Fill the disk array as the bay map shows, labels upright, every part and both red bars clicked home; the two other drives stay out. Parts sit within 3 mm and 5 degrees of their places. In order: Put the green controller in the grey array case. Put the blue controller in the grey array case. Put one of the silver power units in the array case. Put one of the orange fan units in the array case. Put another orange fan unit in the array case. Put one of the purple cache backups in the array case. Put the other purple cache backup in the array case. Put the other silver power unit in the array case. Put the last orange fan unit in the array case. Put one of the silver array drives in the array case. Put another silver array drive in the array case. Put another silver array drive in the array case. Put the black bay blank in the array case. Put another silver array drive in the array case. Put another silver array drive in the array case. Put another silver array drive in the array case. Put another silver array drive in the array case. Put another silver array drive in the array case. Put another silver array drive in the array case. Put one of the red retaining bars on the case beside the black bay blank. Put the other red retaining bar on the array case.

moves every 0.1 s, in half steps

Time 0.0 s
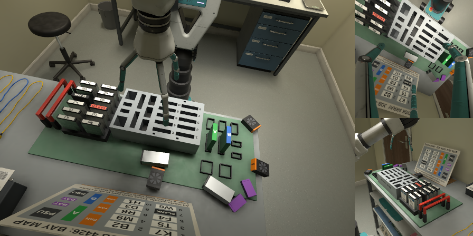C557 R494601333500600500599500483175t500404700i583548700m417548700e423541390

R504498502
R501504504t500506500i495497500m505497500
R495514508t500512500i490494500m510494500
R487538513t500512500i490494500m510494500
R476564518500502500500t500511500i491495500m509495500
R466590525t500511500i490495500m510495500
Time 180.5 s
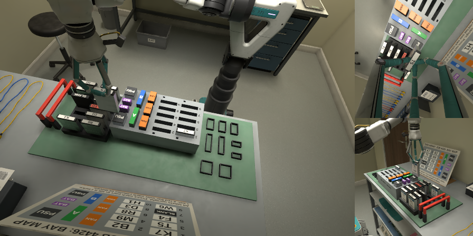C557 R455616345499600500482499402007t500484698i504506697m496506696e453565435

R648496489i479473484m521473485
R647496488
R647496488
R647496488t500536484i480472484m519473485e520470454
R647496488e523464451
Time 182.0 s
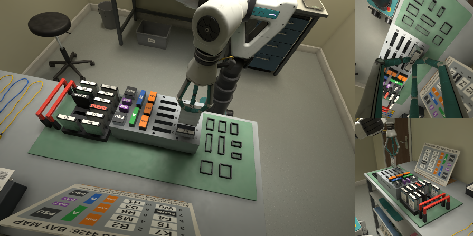C557 R523622338500600500482500402007t500483698i504505697m496505697e466551409

hold
hold
Rt500537483i485472486m514471487
R501496502
hold
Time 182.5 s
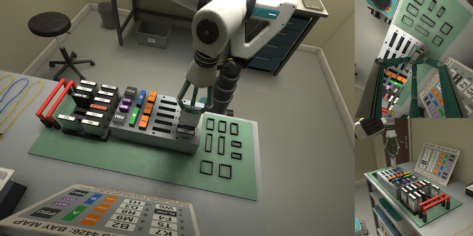C557 R524623338500600500482500402007t500483698i504504696m495504697e466552409

hold
R501500504
R500504507498500501500
R500512507
R499518506
R501520504
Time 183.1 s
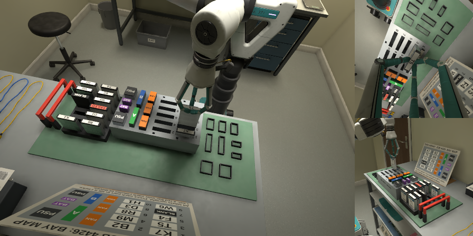C557 R523625338499600499482499402007t500483698i504504696m495504697e465553410

R501520502
R503518501
R504516502
R504516502
R504516502t500538483i485472487m513472488
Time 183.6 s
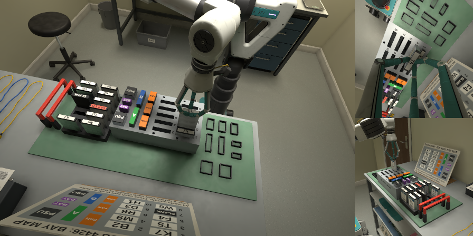C557 R523629338499600499482499402007t500483698i504504696m495504697e465555409

hold
hold
hold
hold
R502508503t500542480i482470484m517470485
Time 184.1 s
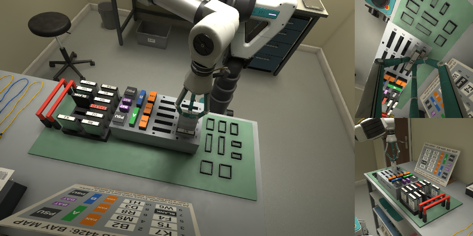C557 R523631338499600499482499402007t500483698i504504696m495504697e465555409

R501522502t500544478i479469482m520469483
R501548502i478469481m521468482e497518495
R501570502t500545478e494526494
R502582503i477468481m522468482e495532492
R504582502t500546477i476468480m523467481e493534493
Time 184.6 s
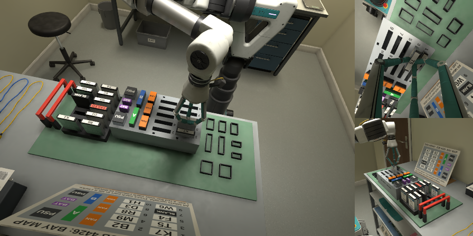C557 R523642338499600499482499402007t500483698i504505696m496504697e464558408

R502576503m522467481
R502566503i477468481
R502554503
R502546506
R501546504t500548477i456472467m545472466
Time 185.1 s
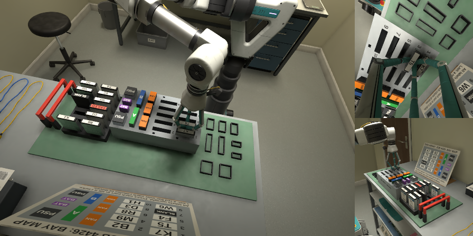C557 R523650338499600498482498402006t500483697i503504696m496504696e464563407

Rt500550475i454471464m548471463
Rt500551475i454470464m548470463
Rt500551475i454470464
hold
hold
R499512503t500527490i474483485m527483485
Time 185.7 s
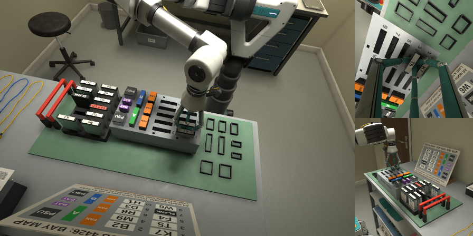C557 R523651338499600497482497402006t500484696i502505695m496505695e463564406

R499496503t500501500i500500501m500500501
R499488503t500499500m499500500
R499482503t500498500i501500500m499500500
R501464504t500498499i501500499m499500499
R495446508t500499500e498476518
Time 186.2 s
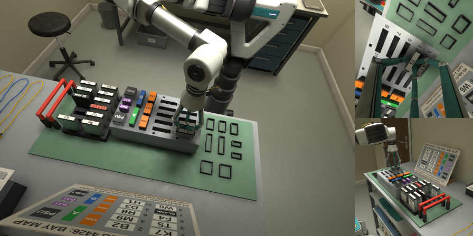C557 R523650338499600499482499402012t500480697i505507696m494507697e463563407

R476440518m500499499
R451446532i499499499
R419462548t500499501i507503502m493503502
R393478560t500498502i510504503m490504503
R376490569i511504503m490504503
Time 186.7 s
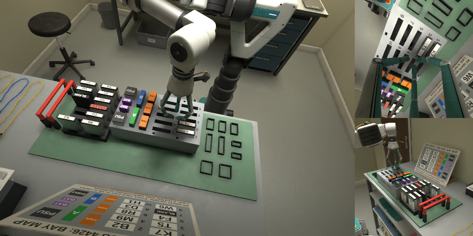C557 R510641345500600499482499402023t500478698i513509698m486509698e458563419

R368496572t500500502i507502502m494502502
R367498575i504501501m497501501e463556627
R367498575
R367498575m499501500
R367498575
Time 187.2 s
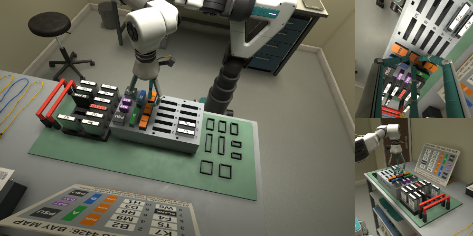C557 R483641359500600499482499402029t500479700i518510699m482511699e451574443

R366498573
R367498575503502501500m499500500
R367498575t500499500
R367498575
R374506570e511550569
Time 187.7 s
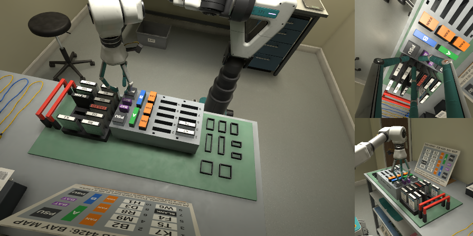C557 R457641373501600499481500402030t500478700i518510699m481511699e450585462

R387514564e511546557
R417524549
R449528531
R475522516
hold
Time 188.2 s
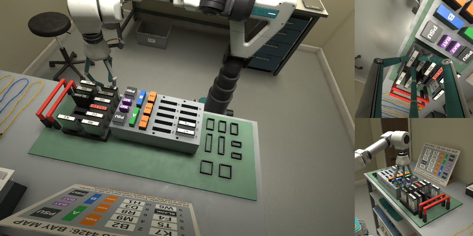C557 R443645381500600500481500402030t500478700i518510699m481511699e452592471

R499504503
hold
hold
hold
R503508501
R503520501
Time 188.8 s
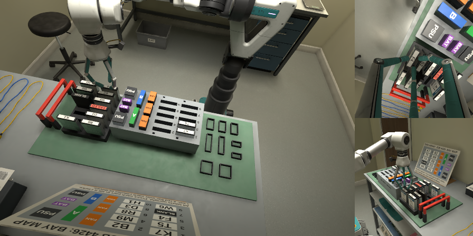C557 R443646381500600500481500402030t500478700i518510699m481511699e452592471

R503528501
R503528501t500504500i499499501m502499500
R503520501t500506500i497498501m504498500
R503512501t500506500i496498500
Rt500506500i495497500m504498500
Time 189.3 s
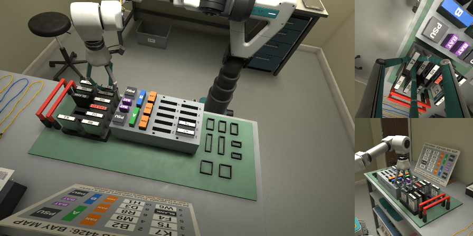C557 R443651381500600500481500402023t500483700i516509700m484509699e452592472

Rt500501500i495497500m504497500
Ri500499500m504497500
Rt500514495i486491494m514491494
Rt500527489i473484486m525484487
R503496501t500531486i466480481m531480482
